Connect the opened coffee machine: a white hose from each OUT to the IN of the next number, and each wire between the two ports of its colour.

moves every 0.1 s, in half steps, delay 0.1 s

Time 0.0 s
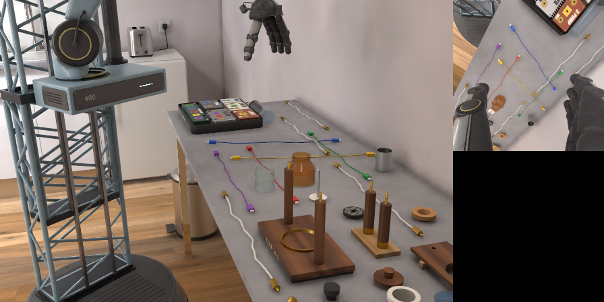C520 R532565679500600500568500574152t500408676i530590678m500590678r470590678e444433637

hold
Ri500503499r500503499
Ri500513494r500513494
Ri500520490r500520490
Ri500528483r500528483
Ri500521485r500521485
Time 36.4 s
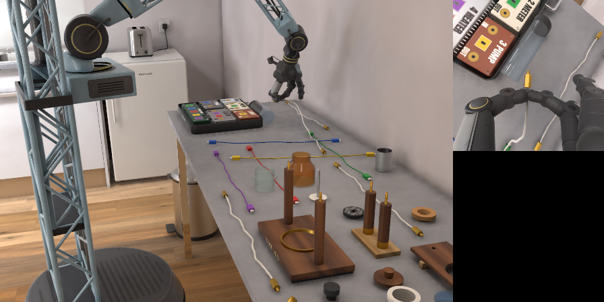C520 R551624749487593533574487566000t500488659i530595676m500506661r470595677e491481685

R423472466468522474500e405404550
R428476470469520476500e405422563
R441480476474516481500e414444568
R451484477478514485500e423460568
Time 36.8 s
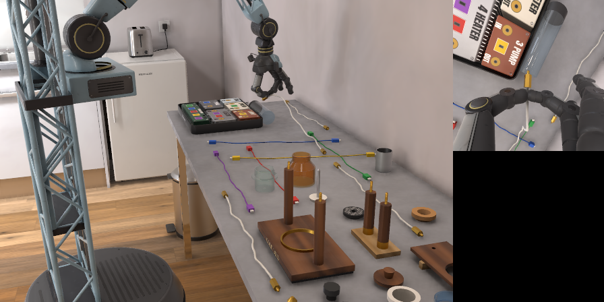C520 R537618742508599514581485557000t500488659i530595676m500506661r470595677e473461692

R453486478477514487500e425468568
R452486479477514487500e424474570
R453486482477516487500e423480572
R454486480477516489500e423486572
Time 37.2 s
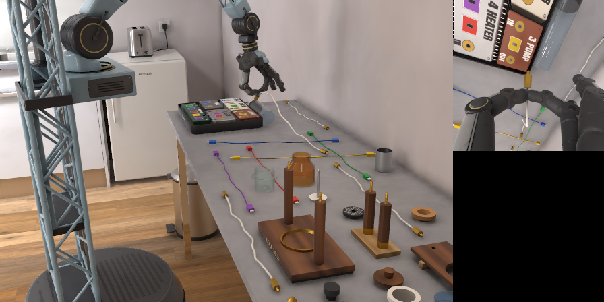C520 R528616737518598500585485550000t500488659i530595676m500506661r470595677e458454705

R454486480477514489500e425492568
R454488480477514489500e427496565
R452486479475516488500e428500563
R445484476471518486500e426502562
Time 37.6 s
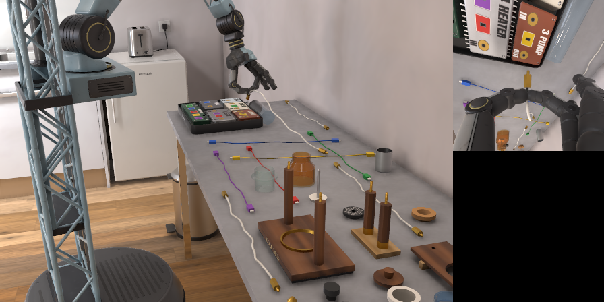C520 R519613733525595483589485543000t500488659i530595676m500506661r470595677e443451717

R441482476469518485500e430506558
R437480479467520486500e438508550
R431474487462524486500e440514551
R428468497460524486500e439520557
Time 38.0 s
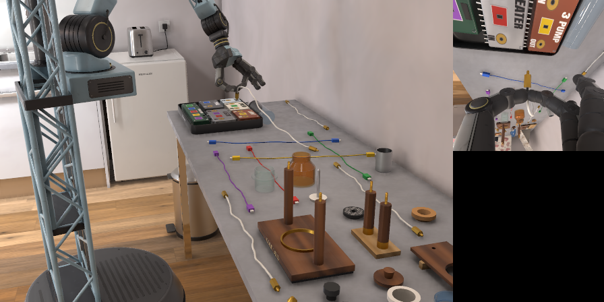C520 R506609727529587461593484534000t500488659i530595676m500506661r470595677e430451727

R437468507464522487500
R450480512471518491500
R464504516478512494500
R473530520486508498500
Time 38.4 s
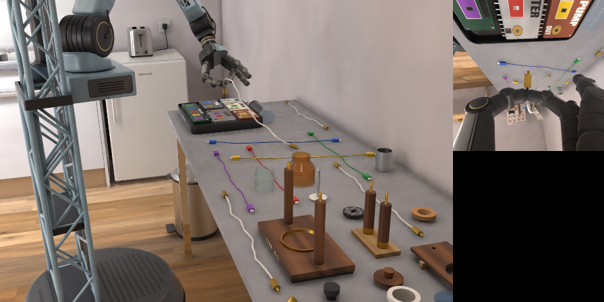C520 R494603728529574440595482524000t500488659i530595676m500506661r470595677e419454736

R480558524
R488574525
R490570522497500501500
R491554518500500500500
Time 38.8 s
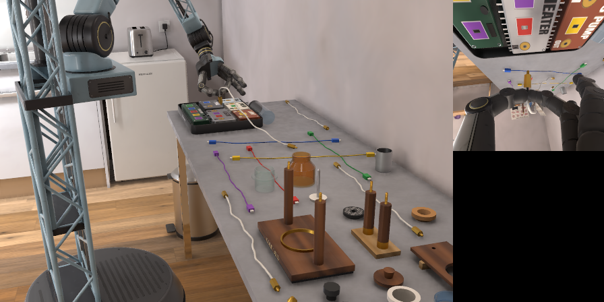C520 R490615733528571435596483523000t500488659i530595676m500506661r470595677e419465747

R496534509
R498518504
hold
R499502502
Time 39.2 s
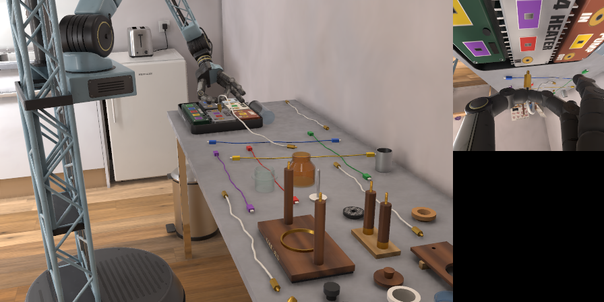C520 R489621735528571435596483523000t500488659i530595676m500506661r470595677e420471752

hold
hold
hold
R500510504
R499522506
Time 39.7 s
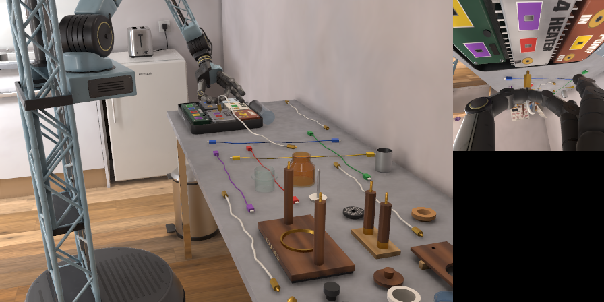C520 R489622735528571436596483523000t500488659i530595676m500506661r470595677e420471752

R499526506498500499500
R500522504
R501516498
R503510495
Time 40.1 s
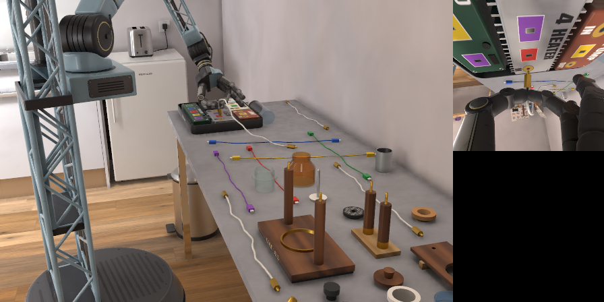C520 R489627736528571435596483523000t500488659i530595676m500506661r470595677e420476755

R503506493
R503504493
R503504495
R502504496
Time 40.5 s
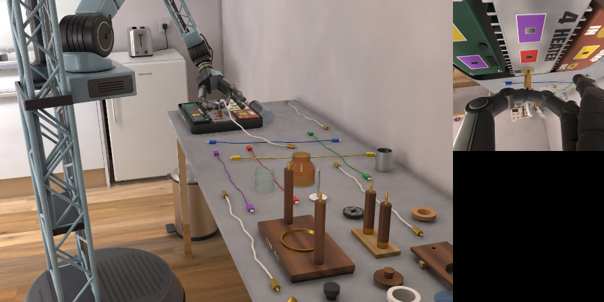C520 R490628735528571435596483523000t500488659i530595676m500506661r470595677e421477756

hold
R500502500
R501500503504498502500
R503500504507498503500
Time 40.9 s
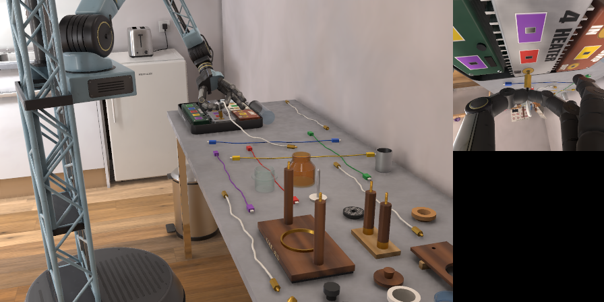C520 R490629735528571435596483523000t500488659i530595676m500506661r470595677e421477756

R505498504515498505500
R506498505521498508500
R505498507523496509500
R506500505522496510500
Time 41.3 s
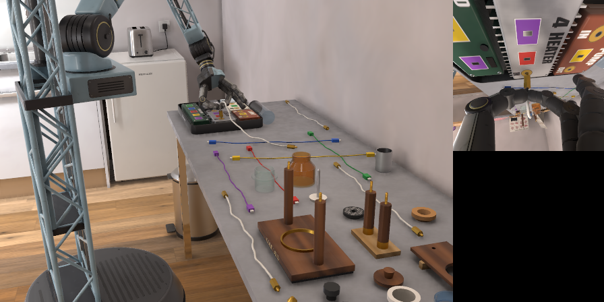C520 R491628736526579444596484523000t500488659i530595676m500506661r470595677e424472751

R505500504514498507500
R504500502
hold
hold
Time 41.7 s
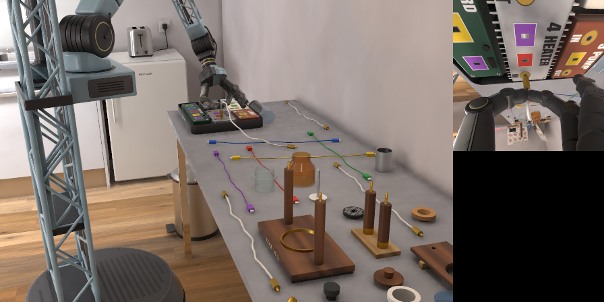C520 R491628737524584451596486523000t500488659i530595676m500506661r470595677e428467746

hold
Rt500507495m500487492
R501506498t500506496m500489494
R499510497t500505497m500491495
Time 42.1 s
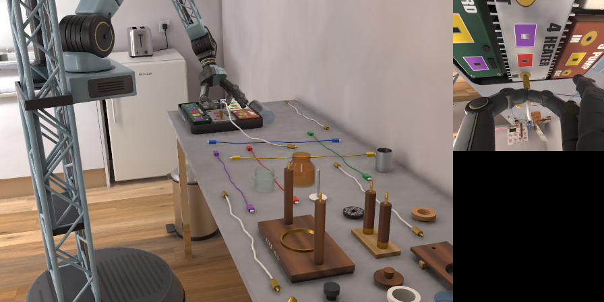C520 R491628737524584451596486523000t500488659i530595676m500506661r470595677e428467746

R500514496m500492495
R499514497t500504498i500501499m500493496r500501499
R502516496i500504498r500503498
R502516496i500506497m500493497r500506497
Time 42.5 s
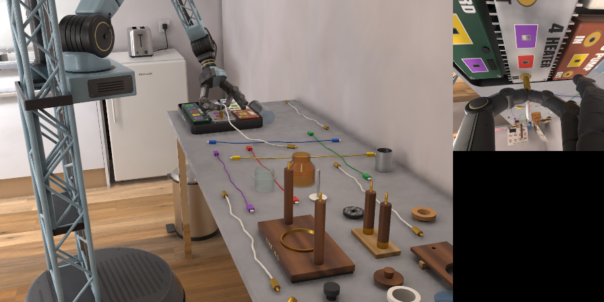C520 R491630737524584451596486523000t500488658i530595676m500507661r470595676e428468747

R502518496t500503498i500507497r500507496
R499520497i500507497m500493497r500507496
R499522497t500503499i500506497m500494498r500506497
R502522496i500505497r500505497
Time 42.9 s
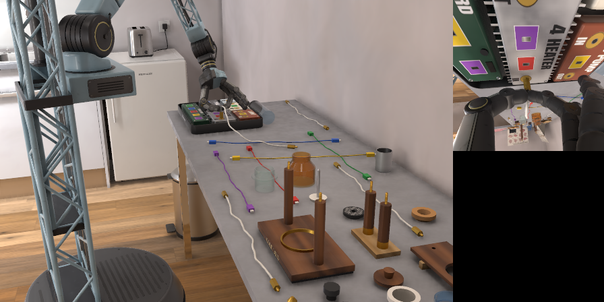C520 R491632737524584451596486523000t500487658i530604672m500507660r470603672e428469747

R503520499r500504498
R503524499i500503498r500503498
R503528499r500503499
R504532497t500503500i500502499r500502499
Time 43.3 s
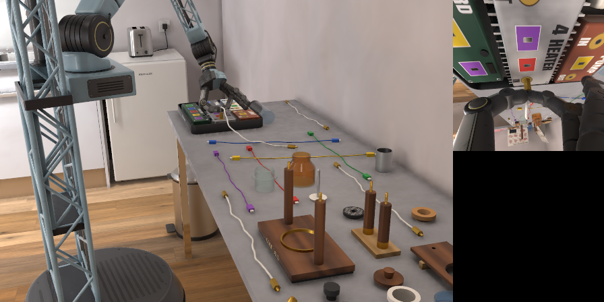C520 R491632736524584451596486523000t500487656i530608670m500508659r470608669e429470748

R504500502i500502499
hold
Rr500501499
hold
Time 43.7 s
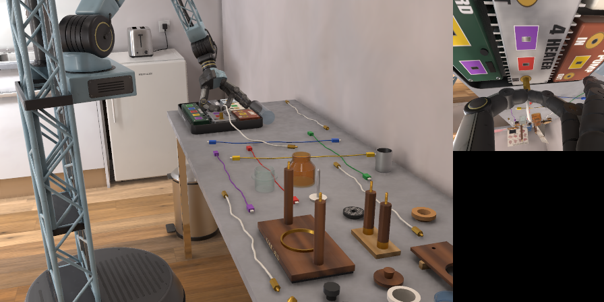C520 R491631736524584451596486523000t500487658i530610669m500507660r470609669e428469747

R500508500
hold
R501506498
R503502499
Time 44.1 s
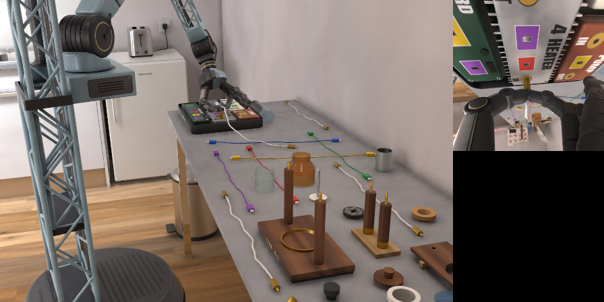C520 R491631736524584451596486523000t500487658i530610669m500507660r470610668e428470748

R503500499
R501500498i500500499
R501500498
hold
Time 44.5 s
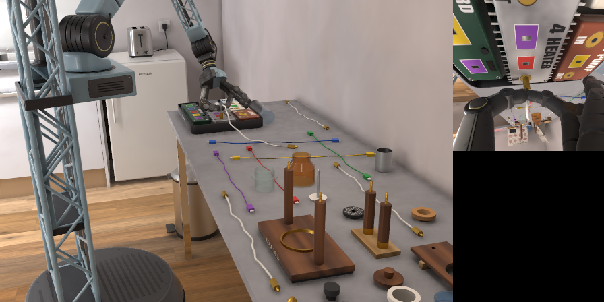C520 R491631737524584451596486523000t500487658i530609669m500506661r470610668e428469747

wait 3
Rt500502499i500502499m500496498r500502499
Rt500497499i500507496m500504499r500507495
Rt500492499i500513491m500511499r500512491
Rt500491500i500511492m500514500r500512490
Ri500507494
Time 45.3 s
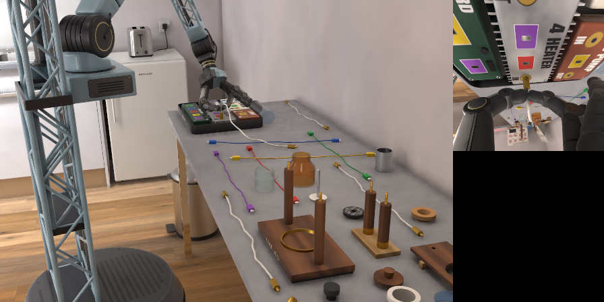C520 R491631736524584451596486523002t500485657i530617663m500510660r470616664e428469747

hold
Rt500498500m500502500r500502499
Ri500503497
hold
